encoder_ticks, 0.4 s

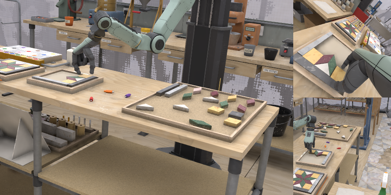R joints 9 31 87 -23 -104 54, 677 -147 60, -6 20 -98, 32 -93 -21, 34, tips 20 19 149, 19 91 149, 8 53 89, -13 48 79. Torso joints 664. Base. Camera 1836 1290 535, -71 -63 -31, -68 73 8
2146,2395,3033,1789,868,2667,34,20,19,149,19,91,149,8,53,89,-13,48,79,664,0,0,2048

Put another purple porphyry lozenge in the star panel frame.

2146,2405,3047,1787,846,2657,34,20,20,149,19,93,149,8,53,89,-13,48,79,664,0,0,2048
